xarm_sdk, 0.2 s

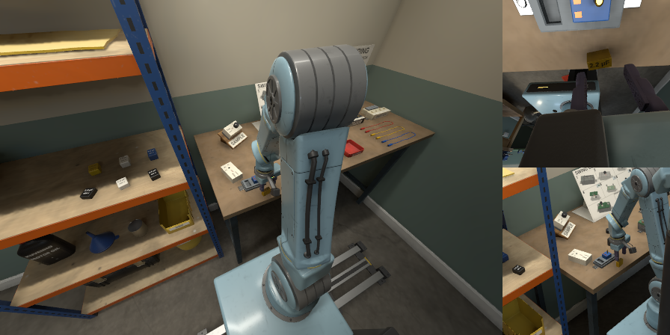R 372 -64 58, -1 0 -100, 16 -99 0, 50. Camera 14 151 595, 64 -29 -71, -42 -91 0
arm.set_servo_cartesian([372.0, -64.4, 58.0, -179.8, 0.4, 9.4])
arm.set_gripper_position(588)

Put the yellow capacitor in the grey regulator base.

arm.set_servo_cartesian([373.4, -65.0, 45.0, -179.8, 0.4, 9.4])
